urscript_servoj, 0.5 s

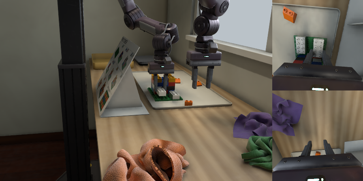R joints 59 73 -94 106 -60 -18 31, 355 -348 136, 0 0 -100, -100 3 0, 40. L joints 24 1 -71 74 -71 -65 47, 275 -86 50, 0 0 -100, -100 3 0, 30. Torso joints 868. Base. Camera -33 -1217 394, 16 94 -29, 99 -17 1
servoj([1.0266, 1.2718, -1.6355, 1.8567, -1.0423, -0.3079, 0.5373]) # right
rq_move(161) # right
servoj([0.4276, 0.0222, -1.2393, 1.2961, -1.2386, -1.1423, 0.8139]) # left
rq_move(184) # left
set_torso([0.868])
set_base([0.000, 0.000, 0.0000])

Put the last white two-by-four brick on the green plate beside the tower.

servoj([0.4303, 0.0304, -1.2596, 1.2892, -1.2002, -1.1250, 0.7892]) # left
rq_move(255) # left
